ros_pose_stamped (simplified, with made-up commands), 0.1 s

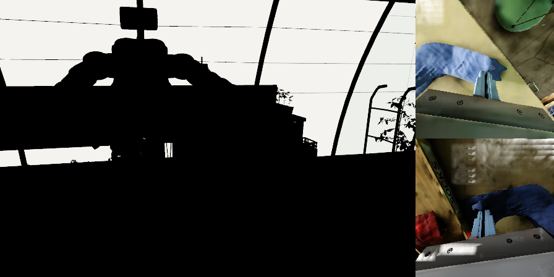R 793 -94 883, 0 0 -100, -100 0 0, 3. L 559 44 883, 0 0 -100, -56 83 0, 3. Base. Camera 1862 -8 1282, -95 22 -23, 22 98 1
right_pose: {position: {x: 0.7931, y: -0.0941, z: 0.8833}, orientation: {x: -0.706, y: 0.708, z: -0.001, w: 0.000}}
right_gripper: {position: 0.0030}
left_pose: {position: {x: 0.5585, y: 0.0435, z: 0.8833}, orientation: {x: 0.292, y: -0.956, z: -0.002, w: 0.001}}
left_gripper: {position: 0.0030}
base: {forward: 0.0000, left: 0.0000, turn_left: 0.000}

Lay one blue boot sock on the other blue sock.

right_pose: {position: {x: 0.7980, y: -0.0890, z: 0.8700}, orientation: {x: -0.706, y: 0.709, z: -0.001, w: 0.002}}
right_gripper: {position: 0.0002}
left_pose: {position: {x: 0.5605, y: 0.0502, z: 0.8690}, orientation: {x: 0.293, y: -0.956, z: -0.003, w: 0.001}}
left_gripper: {position: 0.0000}
base: {forward: 0.0000, left: -0.0001, turn_left: 0.000}
